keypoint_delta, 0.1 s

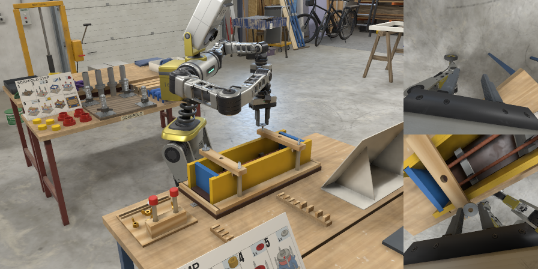R 239 602 1535, 0 100 -1, -95 -1 -32, 33. L 306 573 2038, 0 100 0, 88 0 -47, 50. Base. Camera 1604, -2 39 92, 100 5 0

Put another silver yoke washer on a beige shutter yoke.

R508502524470499493533500513 L500500500 B500500500
